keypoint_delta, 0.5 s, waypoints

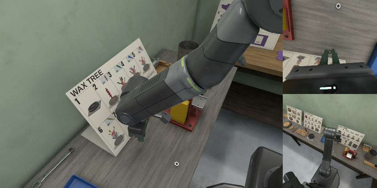R -26 557 354, 1 100 0, -28 0 -96, 12. Camera 626, -3 69 72, 100 5 0

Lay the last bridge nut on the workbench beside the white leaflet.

R484553484504499491495500508
